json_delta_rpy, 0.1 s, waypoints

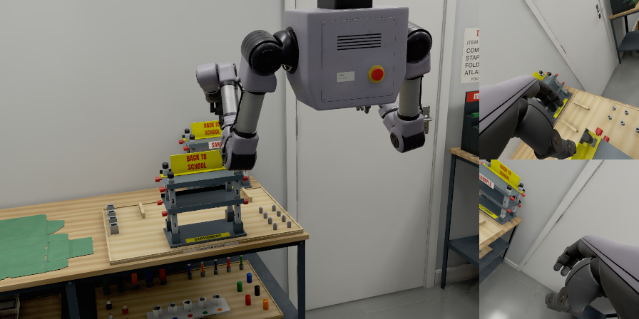R 480 -310 1250, 0 0 -100, 100 0 0, 38, tips 15 20 124, 23 73 125, 5 73 126, -11 40 66, -27 38 59. L 481 235 1250, 2 -4 -100, -88 48 -4, 60, tips 15 -9 125, 24 -85 125, 5 -84 125, -11 -40 66, -27 -38 59. Base. Camera -1415 671 1738, 92 -24 -31, -26 -96 -4

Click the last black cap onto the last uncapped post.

{"done": true}
